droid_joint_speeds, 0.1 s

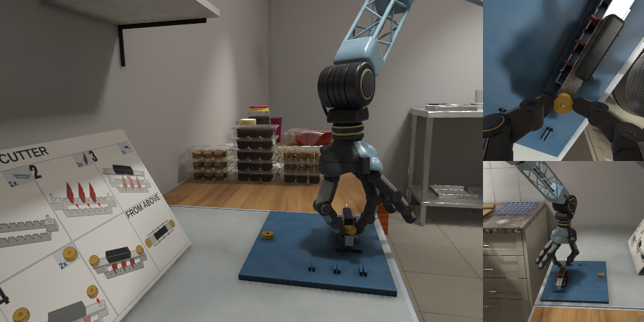R joints 44 57 49 106 -58 51 -147, 681 -91 69, -7 -1 -100, -100 -5 7, 21, tips 0 -24 175, 30 116 164, 0 21 177, -30 116 164. Torso joints 478. Camera 1005 537 334, -16 -97 -19, -99 17 -2

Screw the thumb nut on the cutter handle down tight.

[-0.14, -0.16, -0.30, 0.00, 0.39, -0.28, 1.47, 0.96, 0.000, 0.000, 0.000, 0.000, -0.023, 0.012, 0.000, 0.000, 0.000, 0.000, -0.024, 0.013, 0.000]
